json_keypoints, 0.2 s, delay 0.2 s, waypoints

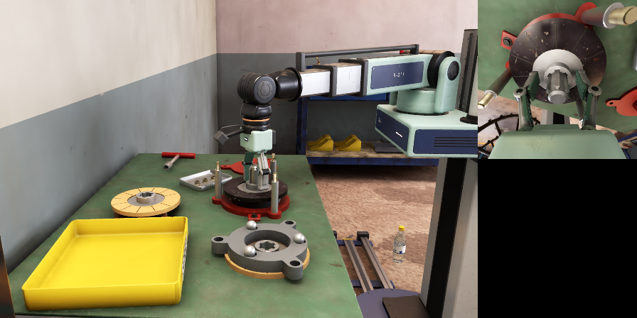R 560 354 59, 0 0 -100, 50 -87 0, 62. Base. Camera 545 1320 401, 6 -96 -28, -100 -6 0
{"arm": {"points": [560.1, 354.2, 178.5, 539.6, 390.1, 58.6, 580.5, 318.7, 58.4]}, "base": [0.0, 0.0, 0.000]}

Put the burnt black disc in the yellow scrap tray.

{"arm": {"points": [559.1, 355.3, 179.0, 548.7, 373.8, 58.8, 570.9, 335.0, 59.3]}, "base": [0.0, -0.2, 0.000]}
